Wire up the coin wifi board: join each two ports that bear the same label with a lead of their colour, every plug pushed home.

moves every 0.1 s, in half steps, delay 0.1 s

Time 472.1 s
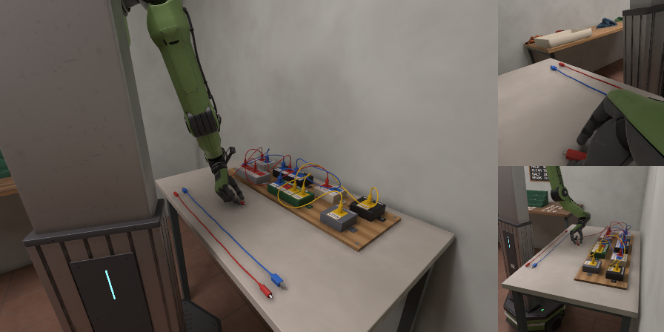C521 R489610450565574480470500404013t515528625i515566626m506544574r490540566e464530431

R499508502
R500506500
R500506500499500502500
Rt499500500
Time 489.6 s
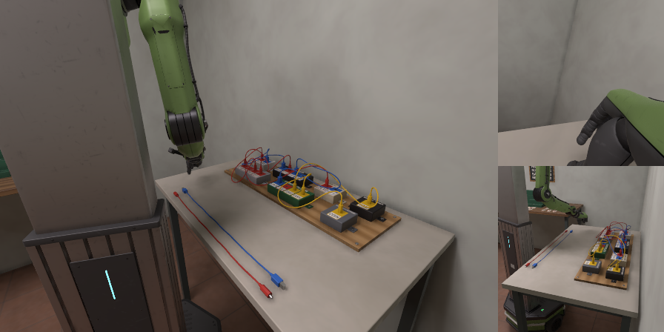C521 R431598504467589532515471595013t515527624i515566625m506544574r490540566e459529403

hold
B499500500
B491500495
B477500485
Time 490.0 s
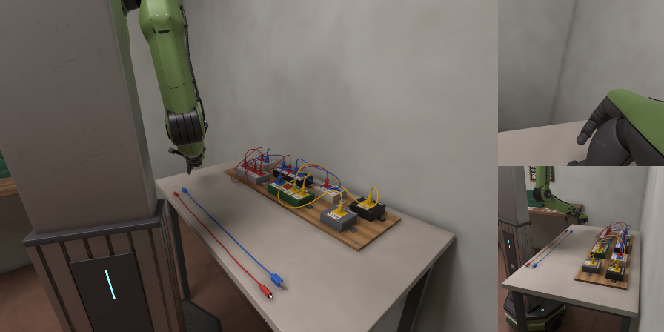C521 R431599504468589532515471595013t515527624i515566625m506544574r490540566e459529402

B462501474
B450502467
R502496490 B444502464
B444502466
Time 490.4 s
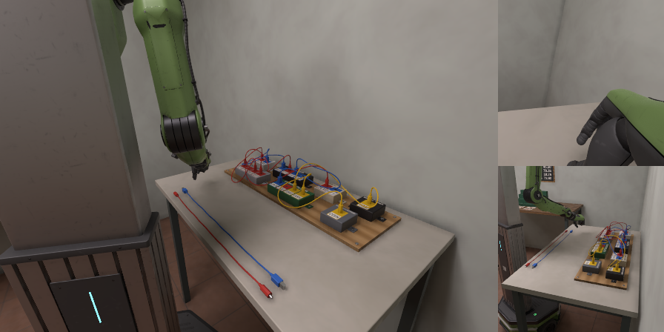C521 R443599485470589535522471593013t515527624i515566625m506544574r490540566e462529386

B451501469
B461501476
B477500485
hold
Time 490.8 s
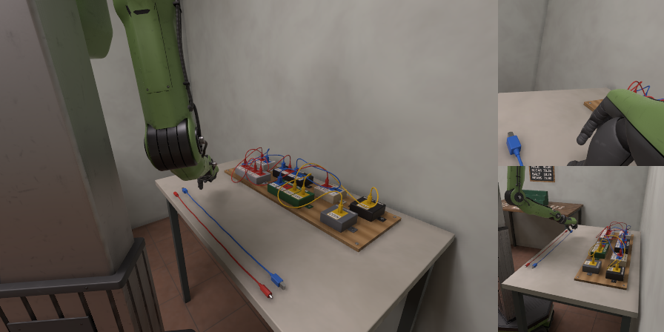C521 R454598461473589538530470591013t515527624i515566625m506544574r490540566e465529357

hold
hold
hold
hold
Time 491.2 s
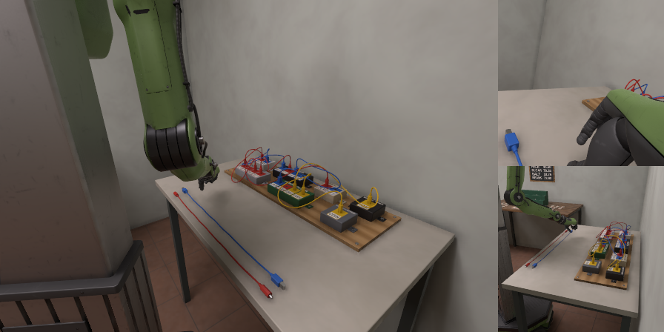C521 R454599463473589537530471591013t515527624i515566625m506544574r490540566e465529358

hold
R498500499
hold
hold
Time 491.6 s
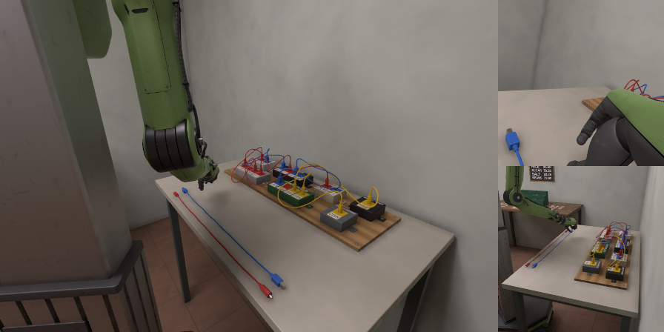C521 R454599462473589537530471591013t515527624i515566625m506544574r490540566e465529358

hold
R488484512496506509500
R474466528490512517500
R454452543487516523500
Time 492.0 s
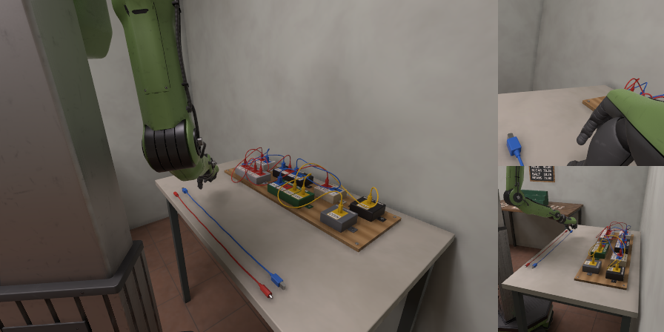C521 R452596464470588536534474590013t515527624i515566625m506544574r490540566e464529358

R437452546486516526500
R421476534481516531500
R412510515479516532500
R430548495485514528500
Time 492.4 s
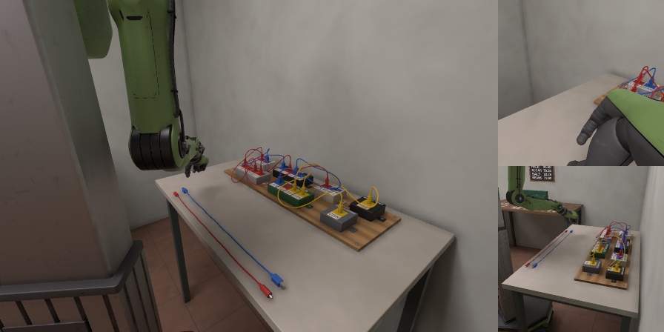C521 R435591471455584529549497587013t515527624i515566625m506544574r490540566e452532365

R456568485495514522500
R480568482507512519500
R494550489518512515500
R501528494516508509500
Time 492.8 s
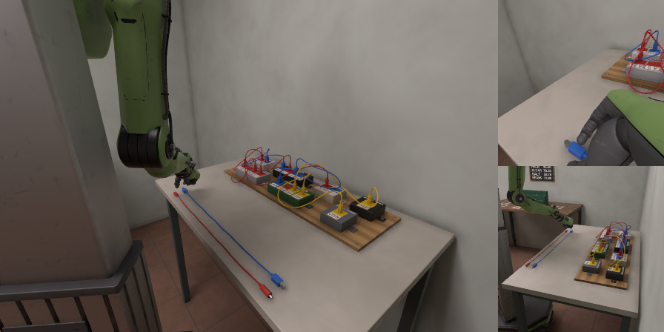C521 R429602469447577534556503583013t515527624i515566625m506544574r490540566e448532367

hold
hold
hold
hold
hold
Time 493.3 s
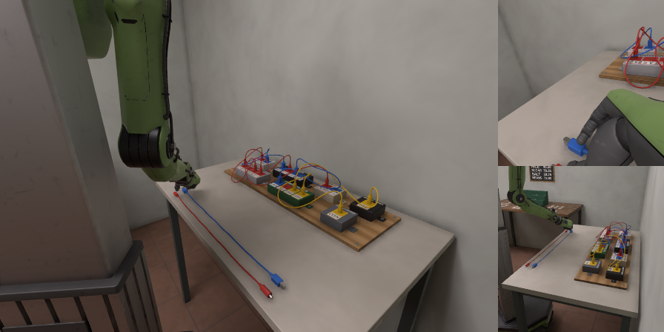C521 R429604469445574539558500581013t515527624i515566625m506544574r490540566e448532368

R501500498
hold
hold
hold
R502506514
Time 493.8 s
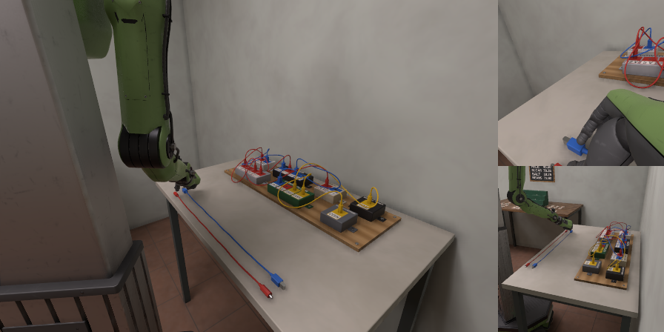C521 R429604469446574539558500581013t515527624i515566625m506544574r490540566e448532367

R506512529
R508516536
R505520533499502502500
R504520520
